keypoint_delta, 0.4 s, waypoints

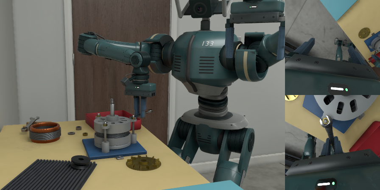R -8 271 1170, 0 100 0, -89 0 45, 13. L 266 25 749, 0 100 0, -78 0 62, 110. Base. Camera 381, 0 17 99, 100 -1 0

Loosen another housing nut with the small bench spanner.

R485499504490501508511501487 L500500500 B500500500
